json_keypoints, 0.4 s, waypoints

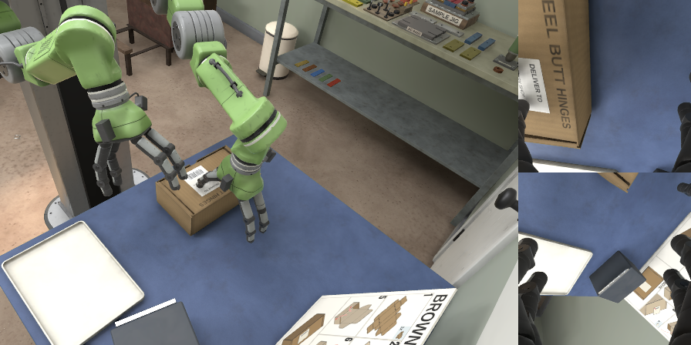R 538 -164 178, 46 2 -89, 74 55 40, 121, tips 19 -69 147, 18 69 147, -18 68 147, -18 -68 147. L 624 -12 70, -13 0 -99, 99 0 -13, 126, tips 19 83 141, 18 -83 141, -18 -83 141, -18 83 142. Base. Camera 954 -403 700, -41 58 -71, 71 69 16
{"right": {"points": [482.7, -166.5, 284.5, 486.2, -202.3, 150.0, 590.2, -124.9, 206.3], "thumb": [18.7, -68.8, 146.9], "index": [18.4, 68.6, 147.1], "middle": [-18.4, 68.3, 146.9], "ring": [-18.4, -68.4, 147.1]}, "left": {"points": [639.4, -12.7, 188.7, 696.7, -12.6, 60.4, 551.7, -11.9, 78.9], "thumb": [18.9, 82.6, 141.0], "index": [18.4, -83.3, 141.2], "middle": [-18.4, -82.9, 141.3], "ring": [-18.4, 83.0, 141.8]}, "base": [0.0, 0.0, 0.000]}

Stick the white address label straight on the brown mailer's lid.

{"right": {"points": [500.0, -194.5, 298.1, 499.5, -241.1, 165.5, 601.5, -147.9, 213.0], "thumb": [18.8, -73.6, 146.3], "index": [18.4, 74.4, 147.1], "middle": [-18.4, 74.1, 147.0], "ring": [-18.4, -74.1, 147.1]}, "left": {"points": [625.8, -12.7, 181.0, 683.3, -12.5, 52.9, 538.3, -11.8, 71.1], "thumb": [18.9, 82.5, 141.0], "index": [18.4, -82.8, 141.4], "middle": [-18.4, -82.8, 141.4], "ring": [-18.4, 83.3, 141.6]}, "base": [-0.1, 0.1, 0.000]}
